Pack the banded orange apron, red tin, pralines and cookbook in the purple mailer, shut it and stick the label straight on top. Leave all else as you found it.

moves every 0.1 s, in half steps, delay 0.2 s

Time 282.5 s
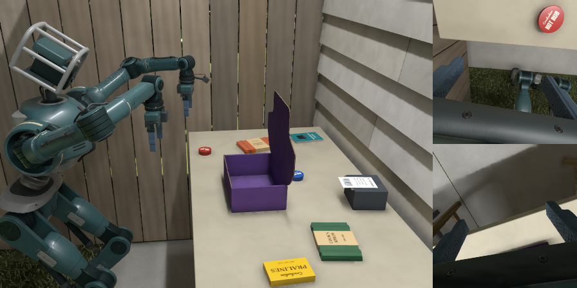C523 R445643591499600500506500600110e415598523 L466647694500600500493500400110e400603727

hold
R502500499498506494500 L505500493500508500500
R504500499495518486500 L512502487500522500500
R504500499496526480500 L517502480500532500500
R506500498493528477500 L518502478500536500500
R507498496493530477500 L520500477500538500500
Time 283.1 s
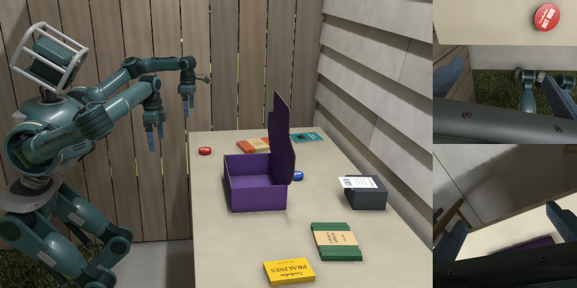C523 R445643590506600498515501599110e414597523 L468647692500600500483500401110e401603726

R506498498493530477500 L520502477500538500500
R505498496493530477500 L520502477500538500500
R505498496493530474500 L520502477499538498500e518494481
R505498496493530474500 L520502477499538498500
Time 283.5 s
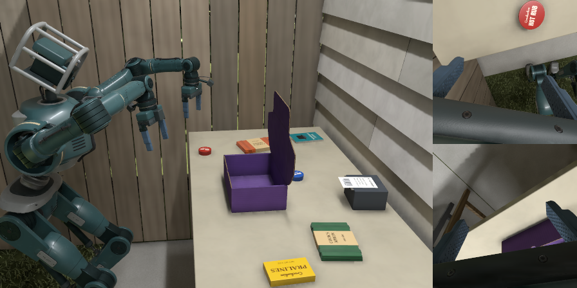C523 R446643590520598491534502594110e412593524 L472647688499600500459500409110e406603722

R503498495493530477500 L520500477500538500500
R503498495493530477500 L520502477500536500500
R505496493493530477500 L520502477502536499500
R503496495493528477500 L518502478500536497500
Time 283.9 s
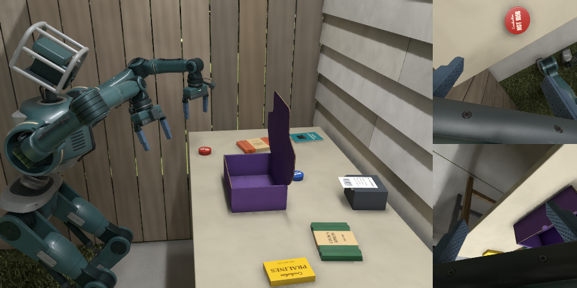C523 R447643589534592480554499584110e411588528 L476648683500600500435500424110e410602718

R502498496493524480500 L515502481500532500500
R502500499495516486500 L511502488500522500500
L505500493
R500498500
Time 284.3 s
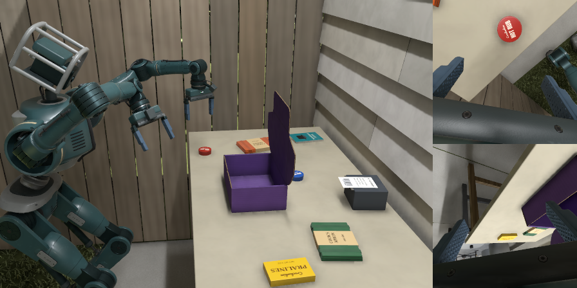C523 R448642588544583466570492571110e410584534 L480648678500600500417500445110e414603714

hold
hold
B503501501
B510503503
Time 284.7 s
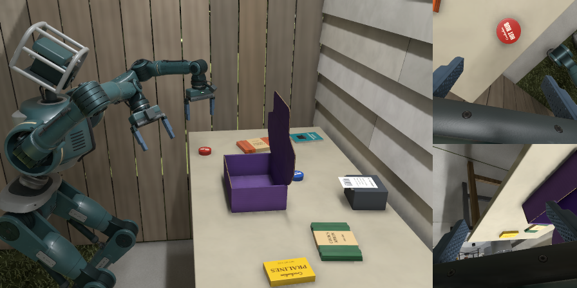C523 R448642588545583465571491570110e410583535 L480648677500600500416500446110e415603713

B521506506
R503502500 B532510509
B542513512
B549516514
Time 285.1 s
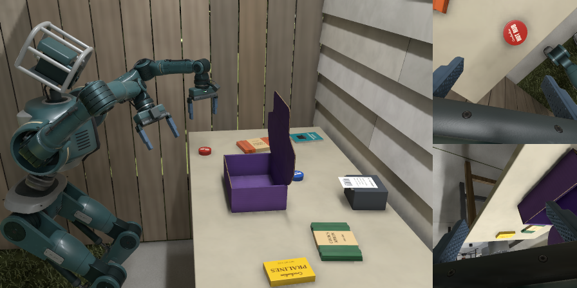C523 R452642590545582466570491571110e415583536 L484648679501600500416501446110e418603715

B555518516
B560519517
B563520518
B564521518
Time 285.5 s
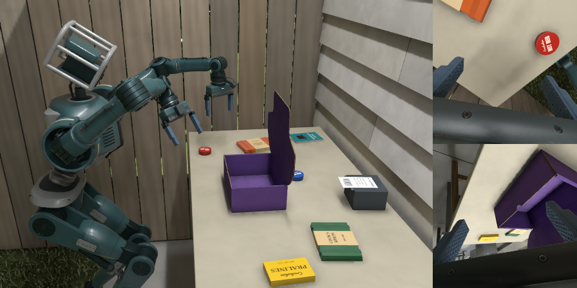C523 R477642601547583468567491574110e438583544 L504648692500600500419500442110e434603724

B564521518
B562520518
B557518517
B551516515
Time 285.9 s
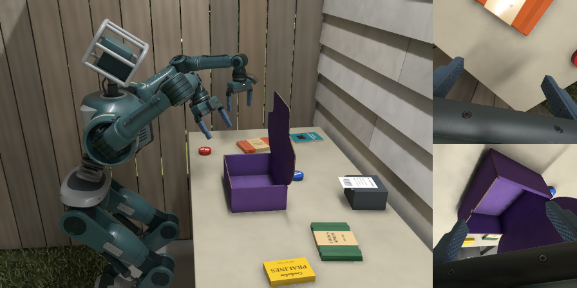C523 R505642616548583471563491577110e470583557 L528648708500600500422500437110e456603736

B544514513
B535511510
B525508507
B515504504
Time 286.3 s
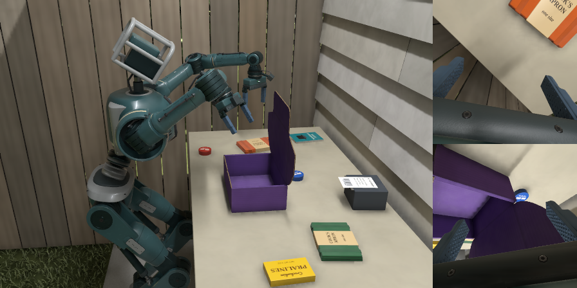C523 R527642629549583473559491580110e495583569 L545648722500600500425500434110e473603747

hold
hold
hold
hold
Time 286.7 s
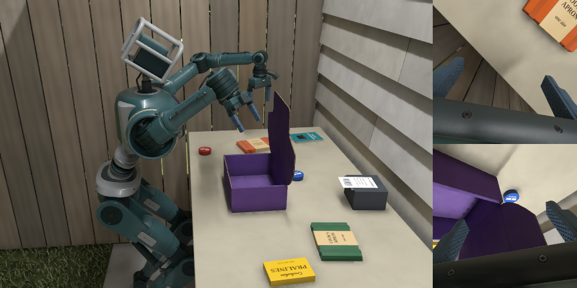C523 R532642632549583473559491581110e503583573 L550648725500600500426500433110e479603750

hold
hold
R495510507504514499460 L506504492500514500460
R493520514510526499460 L511510485500530500460
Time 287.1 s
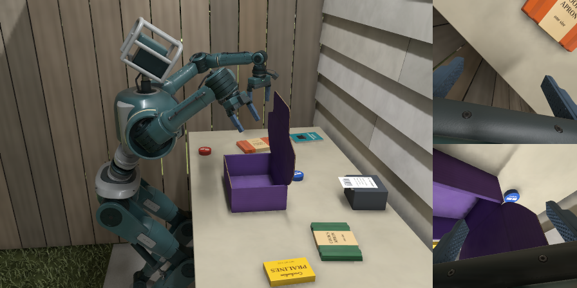C523 R532642632550583473559491581110e503583573 L549648725500600500426500433110e478603750

R492526518511534501460 L515514481500538500460
R490524516511536501460 L515512481500538500460
R490526516513536499468 L516512478500538500468
R492526518513534499500 L516512478500538500500
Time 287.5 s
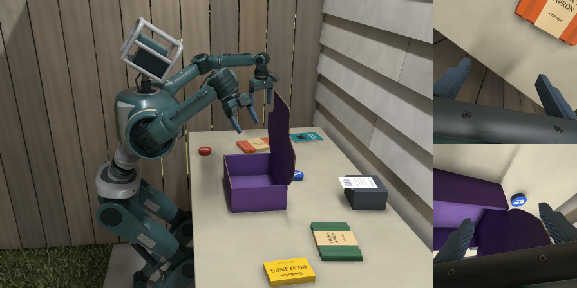C523 R530646634544584469573486567087e504584577 L552650722500600500413500450087e481604749

R492524521513534499500 L516512478500538500500
R490522522513534499500 L514514480500538500500e514500485
R493520522513534499500 L514514480500538500500
R491520524514536501500 L514512480500538500500
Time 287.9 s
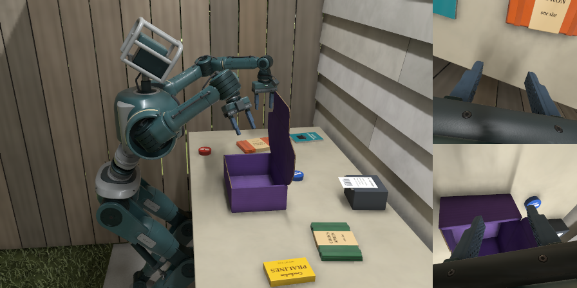C523 R528651639536587467588481544060e506587583 L555653717500600500403500477060e485606745

R493518525514536501500 L515512481500538500500
R493516525513534499500 L515512481499538498500
R494514527513534499500 L514512480499538498500
R493514528513534499500 L516512478502538499500
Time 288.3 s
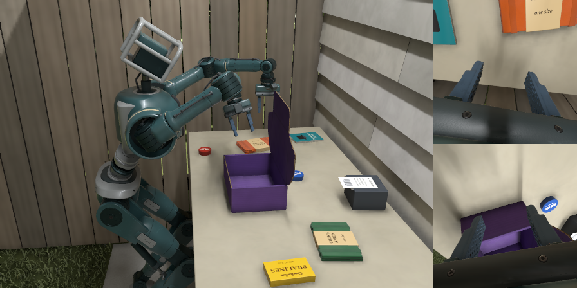C523 R527655644527591467596478518060e508589588 L558656713500600500400500506060e488607742

R494514529513536499500 L516514478502538499500
R494514529513536499500 L515514481500538500500
R494512529513534499500e497504518 L515512481500538500500e514502480
R492512531513534499500 L516512478500538500500
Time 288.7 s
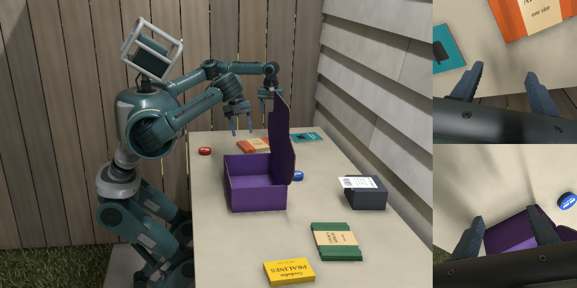C523 R525658650518593469597478490060e508592593 L561659709500600500406500533060e491609739

R494510532513534499500 L516512478500538500500
R494510532514536501500 L515514481500538500500
R497510532516536500500 L514514480500538500500
R495510534514534498500 L514512480500538500500
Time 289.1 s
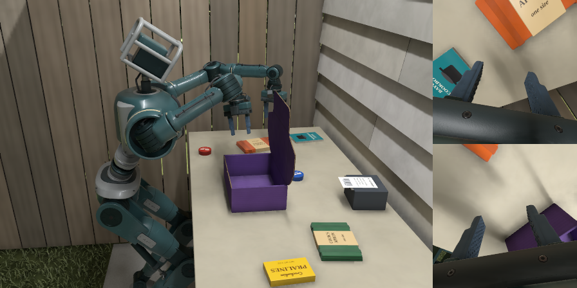C523 R524661656511596474591480464060e508593597 L564661704500600500419500559060e495611734

R495510534513534499500 L514512480500538500500
R494508532511534501500 L515512481500538500500
R497508532513536499500 L516512478500538500500
R495508534513536499500 L514514480500538500500e511504477
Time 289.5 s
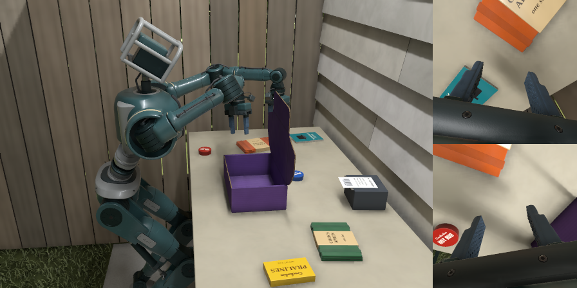C523 R523663663505598481578484439060e509595600 L568664700500600500439500579060e498613730

R497510532513534499500 L514512482499534498500
R495510534514534501500 L511510485499530498500
R495510534514534501500 L508506491500518500500
R497508532513534499500
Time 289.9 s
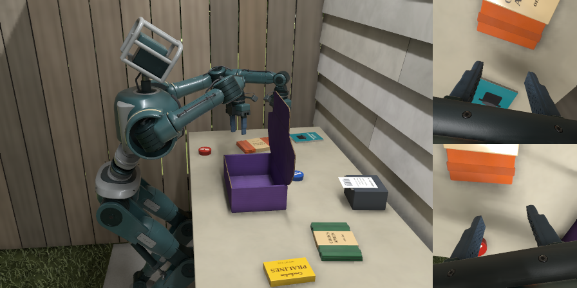C523 R521665670502599489559491420060e509597603 L571666696500600500462500592060e501615725

R498506531511532498500
R498506525510528499500
R499504514506516500500
hold
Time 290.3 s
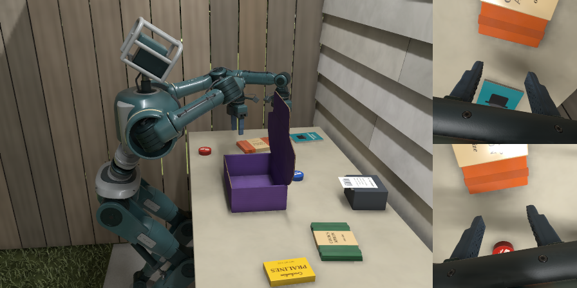C523 R521666677500600498538498407060e508598605 L571667695500600500467500594060e502615723

hold
R500500500
hold
R497512500 L497512500
R493534495502500499500 L493532495
R492550494502502499500 L493548495502502499500
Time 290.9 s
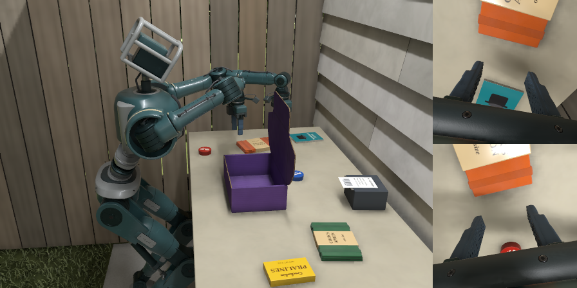C523 R521667678500600500533500406060e508598606 L571667695500600500467500594060e502615723

R496550495 L493550495
R496548498 L495548497
R499546498 L497544500
R502544499 L496542498e503516503
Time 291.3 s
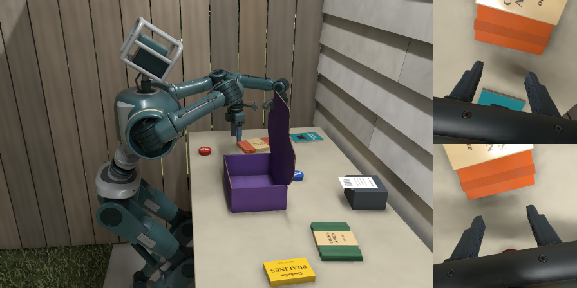C523 R519675677500600500532500405060e510601606 L570675694500600500468500595060e501619726

R506540500 L496540498e500510503
R508530503 L492532497
R514516504 L486518496
R518504505 L482506495
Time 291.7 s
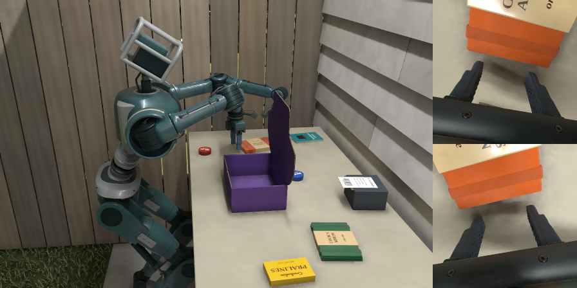C523 R519685677500600500532500405060e511606607 L569685694500600500468500595060e501623727

R519500507 L479500494
R519500507 L481500493
hold
hold
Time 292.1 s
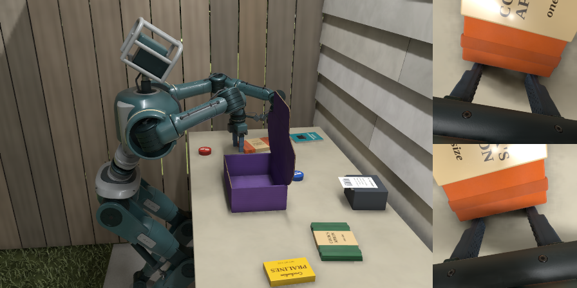C523 R521687678499600500533500406059e512608608 L567687693501600501468500595060e500623730

hold
hold
R515478490502502496500 L491482481
R514456474502498496500 L490460471498496504500
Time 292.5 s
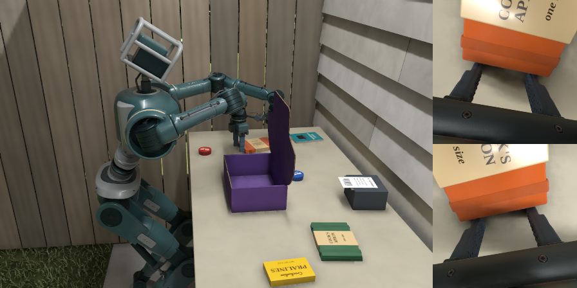C523 R522687679499600500533500406060e512609609 L565687693502600501468500595060e500623730

R509446455502486496500 L478450472498484504500
R501450446502474496500e501458441 L463454479498472504500
R498460446503468497500 L454464484497466503500
R498466449502466499500 L451470487497464503500e481472524
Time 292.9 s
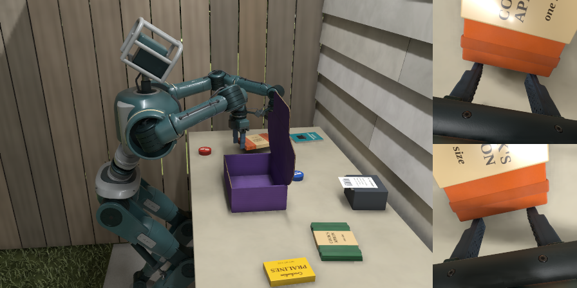C523 R522681673499600500538500408060e512604603 L564680690502600501463500593060e500620729

R499470453502466499500 L450476488497464503500
R500470457503464497500 L450476488497464503500
R500472457503466497500 L448476487497464503500
R500474460503466497500 L446476484497464503500
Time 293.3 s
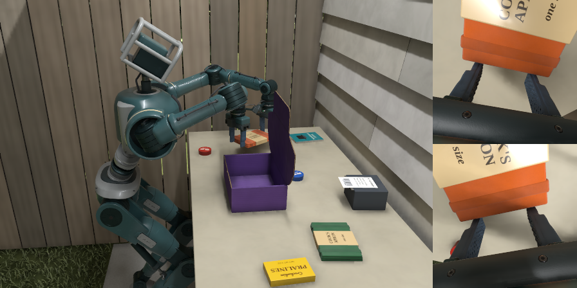C523 R520673660499600499563500423060e512599590 L555673689502600501437500578060e496614735

R501472462502464499500 L444474482497462503500
R501472465502464499500 L444474482497464503500
R501472467504466499500 L445474479497464503500e481476514
R501472467504466499500 L445476477497464503500e481474512
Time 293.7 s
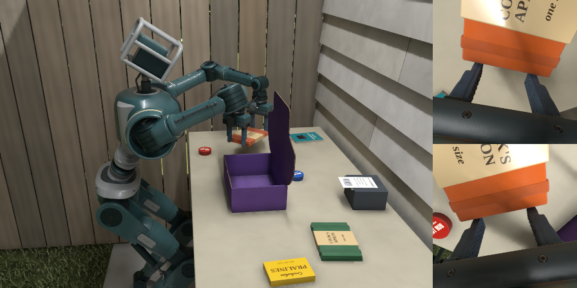C523 R519668651499600499582500443060e512598580 L545668687501600501419500558060e491611740

R502472469504464499500 L443474475496464501500
R502474472502464499500 L442476474496462501500
R502472475502464499500 L444474472496462501500
R501472477503464500500 L444474470496462501500
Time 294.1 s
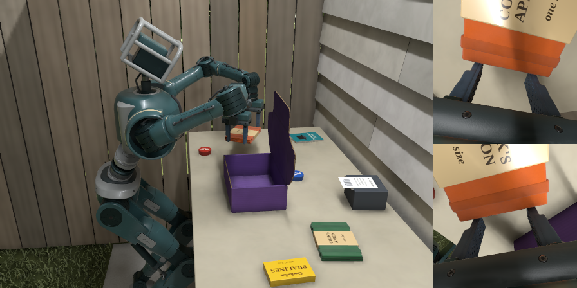C523 R518663642499600499594500466060e511597570 L534663685501600501406500535060e487606743

R501474480504464499500e490496471 L445474468497462500500
R500476482504464499500e490496474 L445474468497464500500
R498476486503468500500e494498478 L451476469496466501500
R498480491504474502500e495500483 L461480471496472501500
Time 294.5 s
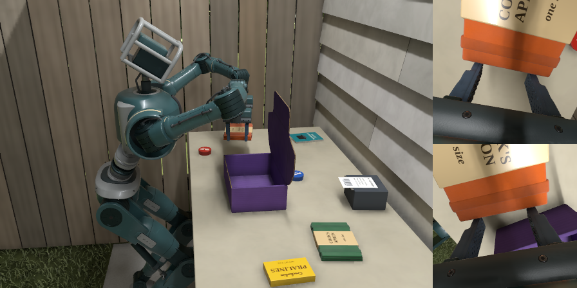C523 R519659636500600499600500492060e510597563 L522659681500600502400500509060e484602744

R499488498504486502500 L479488479496484498500
hold
R498496510
R498496510503500500500
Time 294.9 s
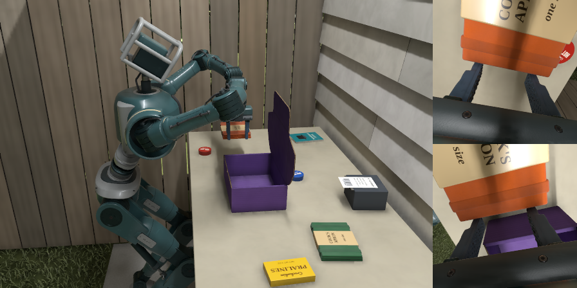C523 R519656632500600499600500507060e508597559 L516656677500600502400500493060e482598744

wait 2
B499499499
B499498498
B500497497
R498498510 B500496497
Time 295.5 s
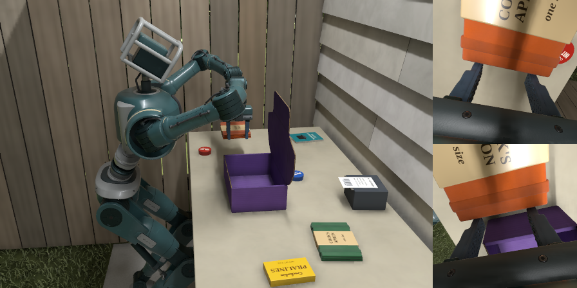C523 R519656632500600499600500507060e508597559 L516656677500600501400500493060e482598744

B500495497
B500495496
B500494495
B499493494
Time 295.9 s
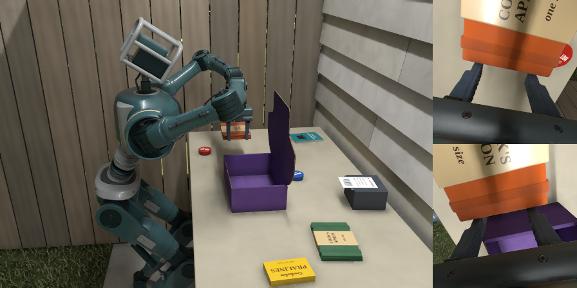C523 R519656630500600499600500507060e507597557 L516656675500600501400500494060e483598742

B499493494
B499492493
B499492493
B499491493
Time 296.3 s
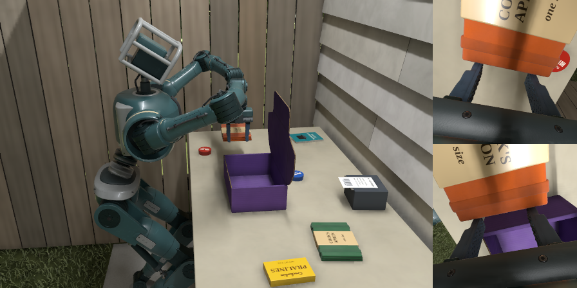C523 R519656625500600499600500505060e506597553 L516656671500600502400500496060e484598738

B500491492
B500490492
B499490491
B499489491
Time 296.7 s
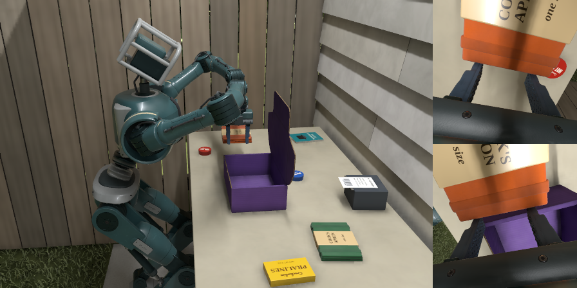C523 R519656620500600499600500503060e504597547 L517656665500600501400500498060e487598733

B499489491
B499489491
B499489491
B499489491
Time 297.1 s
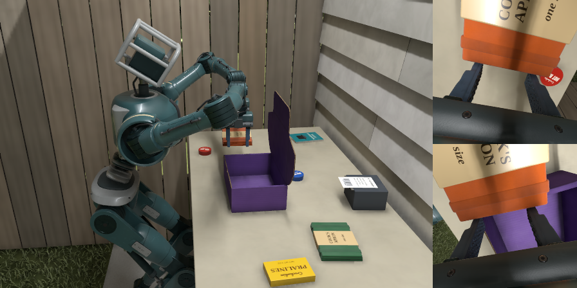C523 R518656612500600499600500500060e502597540 L518656658500600502400500501060e489598727

B499489491
B499489491
B499489491
B499490491
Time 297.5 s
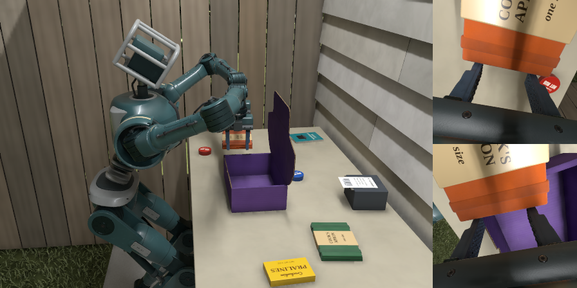C523 R518656605500600499600500497060e499597534 L519656651500600501400500503060e492598720

B500490491
B500490491
B499490492
B499491493
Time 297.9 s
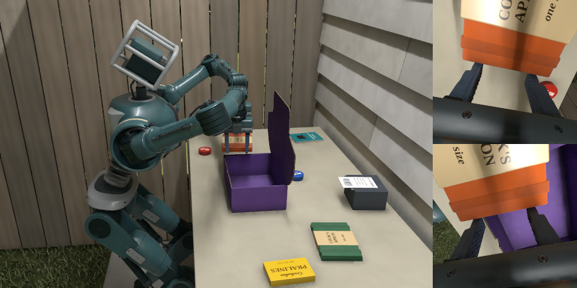C523 R517656598500600499600500495060e497597527 L519656644500600501400500506060e494598714

B499492493
B500492493
B500492494
B499493494
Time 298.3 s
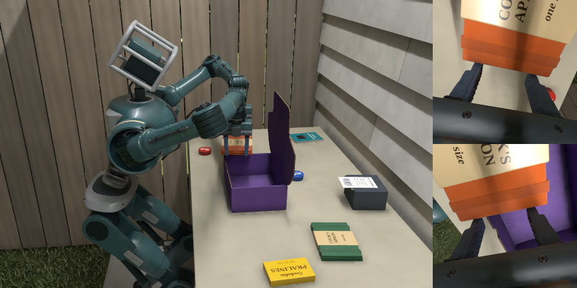C523 R516656593500600499600500493060e494597522 L519656638500600501400500508060e496598708

B499494495
B499495495
B500495496
B500496497
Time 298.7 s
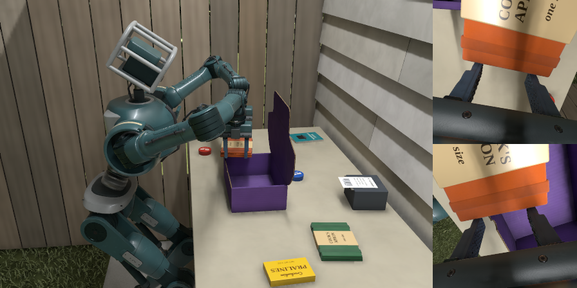C523 R515656588500600499600500491060e492597517 L519656633500600502400500510060e497598704

B500497498
B500498498
hold
B500499499
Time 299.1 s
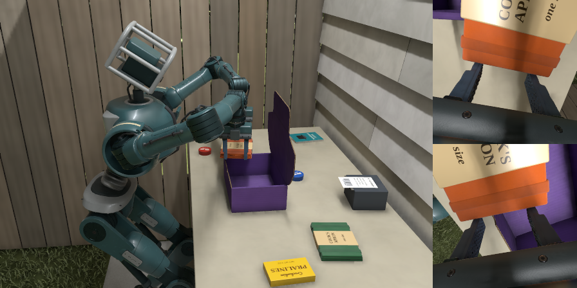C523 R515656585500600499599500490060e491597515 L519656630500600502401500511060e498598702

B499495496
B499488490
B498480483
B498474478
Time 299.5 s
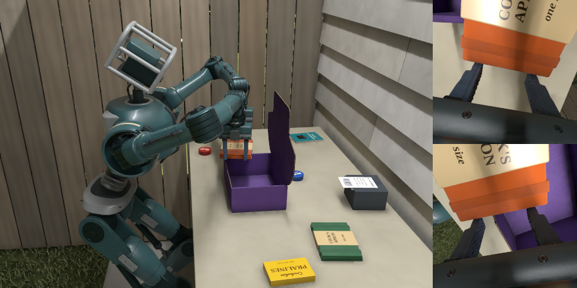C523 R514656584500600498599500489060e490597514 L519656629500600501401500512060e498598700

B498471476
B498471477
B497475480
B498482485
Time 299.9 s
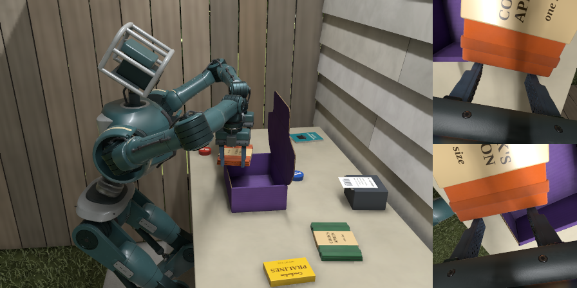C523 R511656568500600499599500483060e483597500 L519656613500600501402500518060e502598686

B499491492
hold
hold
hold
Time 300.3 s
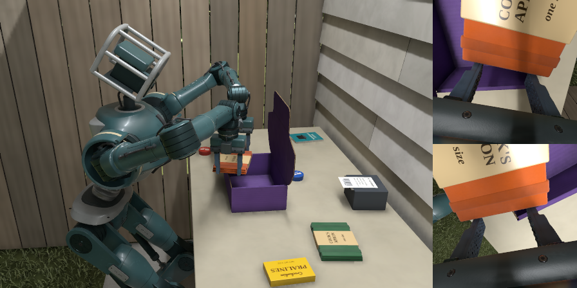C523 R508656555500600499598500479060e477597489 L517656600500600502402500522060e504598674

hold
hold
hold
R533498513503488500500 L514498498497486500500
R567498518503476500500 L528500505497474500500
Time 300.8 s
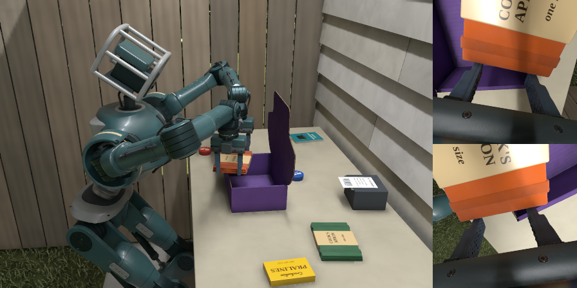C523 R508656556500600499598500479060e477597489 L517656600500600501402500522060e504598674

R588500524504468499500 L539500508496468501500
R591500524504468499500 L541500507497466500500
R574498523504472499500 L532498503497472500500
R551498519503480497500 L523498499496480498500
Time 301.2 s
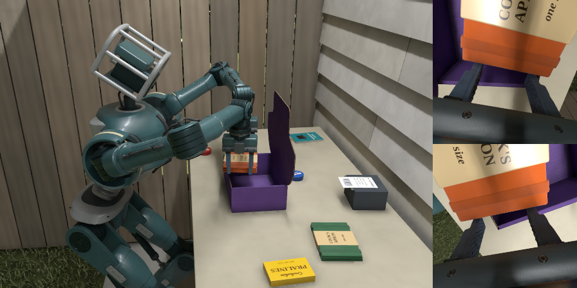C523 R519656558499600499600501493060e481600494 L522656603500600502400500508060e504599675

R526496514 L512498495496488498500
L506498492
hold
hold
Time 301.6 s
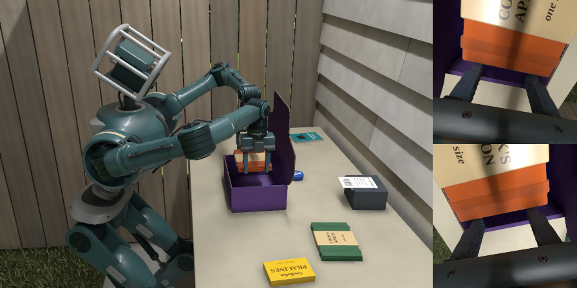C523 R531656559499600499600501508060e486603501 L527656605500600502400500492060e504600676

R506520510 L508520491
R514544509 L515544490e510514494
R514566509 L515564490e513520491
R508572509503500500500 L509572489e515526492
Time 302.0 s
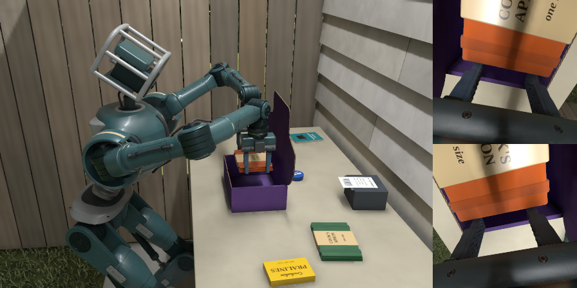C523 R532658559500600499600500508060e486603501 L528658604500600501400500492060e504601675

R501572510 L505572490e515530492
R499568511 L503568492e513528494
R498554510 L501556492
R498540510 L501540492
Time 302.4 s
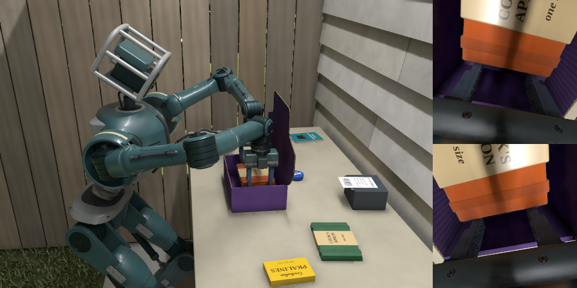C523 R534673559499600498600501509060e489611501 L530673604500600501400500492060e507606674

R498536510 L501534492
R499532508e502512499 L502532493
R499520498e499504496 L500520503
R499506490 L499506511
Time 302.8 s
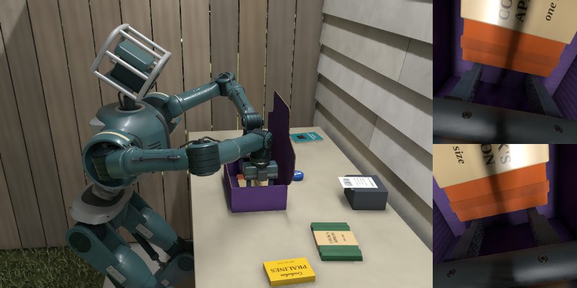C523 R534683559499600499600501509060e490615501 L530683604500600501400500492060e509610674

L501500513
R500500494
hold
hold
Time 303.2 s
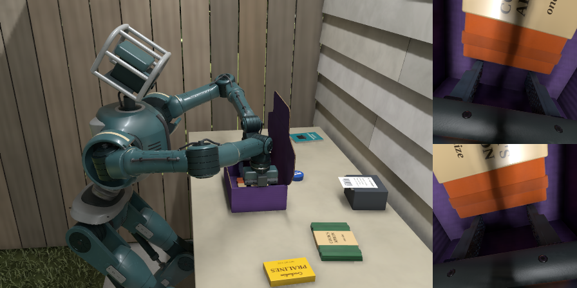C523 R534686558500600500600500509060e490616499 L530686606500600500400500492060e508612676

R497474500 L497468500500500500518
R493446501 L492434499
R490422501 L487406498e483456505
R489412499 L486398502e478452509
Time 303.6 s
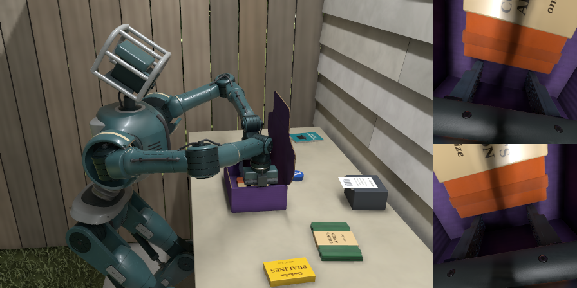C523 R534684557499600500600501508060e489615499 L530684606500600500400500492060e508611676

R489406499 L480402517498506501500e471464525
R489412499 L473422539495514504500e464484547
R492432499 L466464567491524505500e451514578
R493456498 L459502590487532506500e437540598
